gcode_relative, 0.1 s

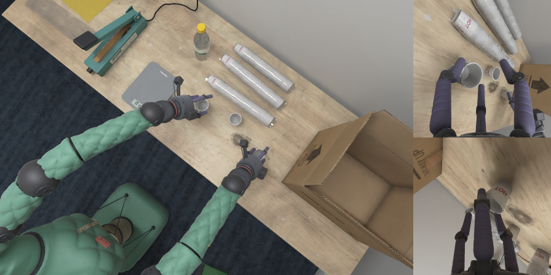R 875 -333 66, 71 -13 -70, -68 12 -72, 53. L 888 -32 118, 69 -31 -66, 60 -26 75, 69. Camera 696 -194 1006, 10 7 -99, 62 -79 0

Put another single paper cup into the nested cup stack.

T1 G91 G1 X0.8 Y2.9 Z4.4 A0.0 B0.0 C0.0 S51.9
T2 G91 G1 X-1.9 Y1.6 Z5.5
